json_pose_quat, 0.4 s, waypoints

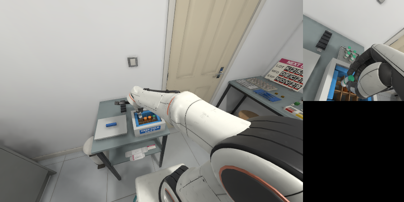R 531 86 168, 3 0 -100, 97 -25 3, 12, tips 21 51 176, 34 85 178, 9 82 177, -14 61 79, -31 60 72. Base. Camera 22 135 710, 73 -20 -65, -26 -97 0
{"arm": {"position": [0.531, 0.086, 0.168], "rotation": [0.010, 0.791, 0.611, 0.012], "gripper": 0.012, "thumb": [0.021, 0.051, 0.176], "index": [0.034, 0.085, 0.178], "middle": [0.009, 0.082, 0.177], "ring": [-0.014, 0.061, 0.079], "little": [-0.031, 0.060, 0.072]}, "base": [0.000, 0.000, 0.000]}

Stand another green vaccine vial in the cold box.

{"arm": {"position": [0.531, 0.084, 0.141], "rotation": [-0.002, 0.782, 0.623, 0.021], "gripper": 0.000, "thumb": [0.022, 0.060, 0.174], "index": [0.033, 0.080, 0.176], "middle": [0.009, 0.079, 0.175], "ring": [-0.015, 0.062, 0.079]}}
